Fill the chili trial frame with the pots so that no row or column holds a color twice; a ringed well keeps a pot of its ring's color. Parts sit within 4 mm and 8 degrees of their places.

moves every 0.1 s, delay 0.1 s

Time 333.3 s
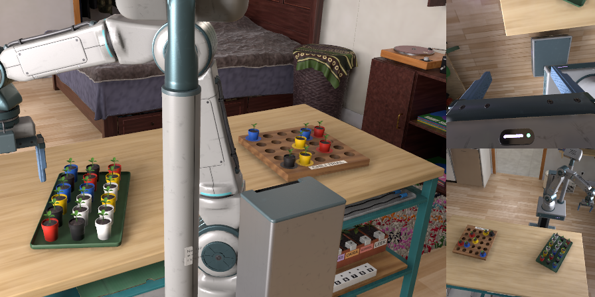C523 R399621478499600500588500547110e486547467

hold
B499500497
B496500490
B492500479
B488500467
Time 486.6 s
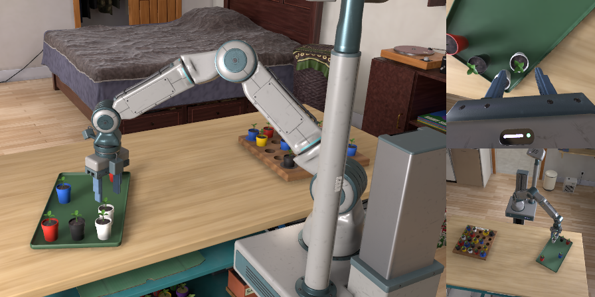C523 R427672560494600505562500579052e511575557

hold
hold
hold
R498519501
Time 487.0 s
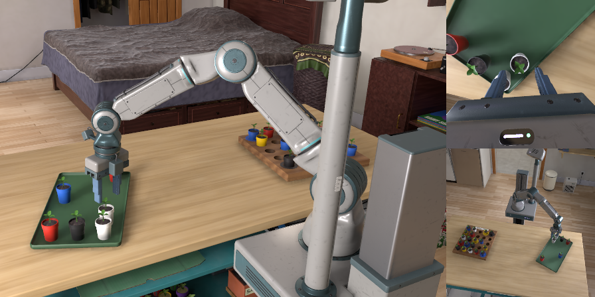C523 R427672560493600505561500579052e511575557

R496536501
R496539501
R498526500
R501513500500501501500
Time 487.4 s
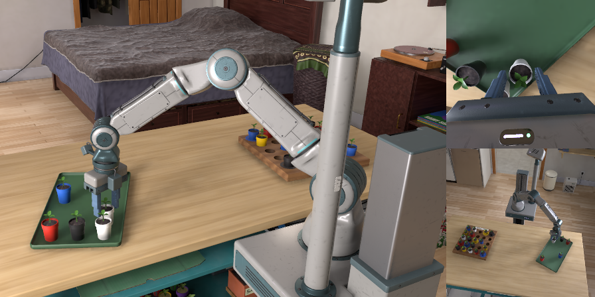C523 R426685560493600505561500579052e506581558

hold
hold
R500499500500500500460
R500500500500500500460
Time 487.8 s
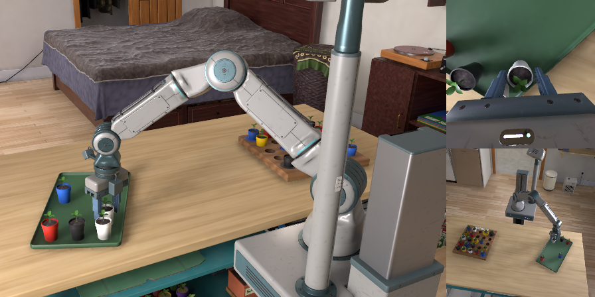C523 R426686560493600505562500579047e505582558

R500500500500500500460
R500500500500500500490
R500500500500500500490
R500500500500500500490
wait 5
R507487507500501500500
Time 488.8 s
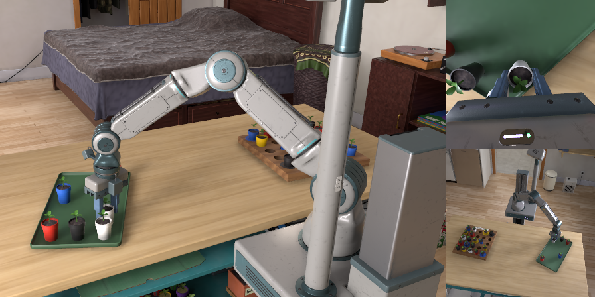C523 R426686560493600505562500579040e505582558

R515475515500503500500e519483507
R527473527500506500500e527478511
R536482535500508500500e530479512
R540489540500510500500
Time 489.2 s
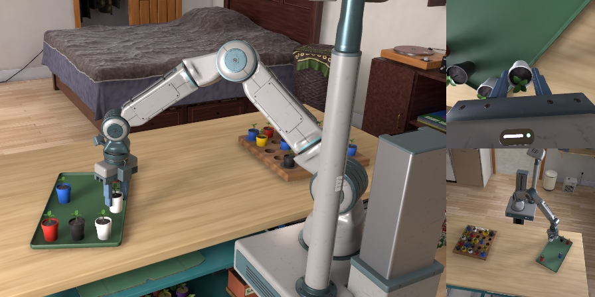C523 R435677570493600506567500574040e515574562

R542491541500510500500
R542492542500510499500
R541493542500510499500
R541493542500510500500
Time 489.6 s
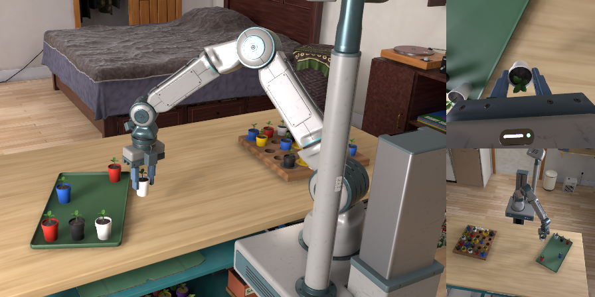C523 R452674588494600507577500563040e527567566

R541493542500510500500
R542493542500510500500
R541493541500510499500
R542493541500510499500
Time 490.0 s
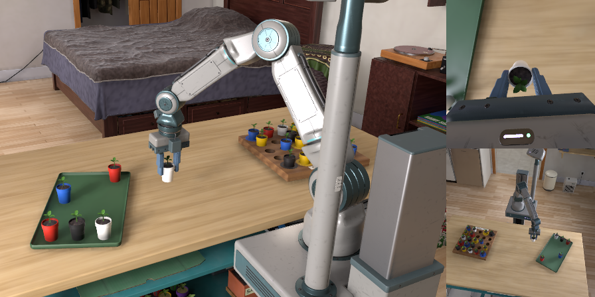C523 R466671604495600507585501553040e535564568

R541493541500510500500
R541493542500509500500
R541493542500509500500
R541493542500510500500e521500512
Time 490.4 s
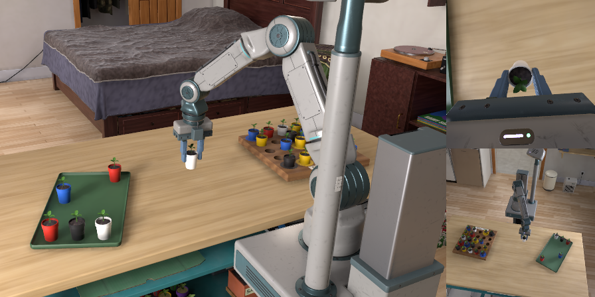C523 R485668624496600508592500540040e545562573

R542493542500510500500
R542493542500510500500
R541493541500510500500
R541493541500510500500
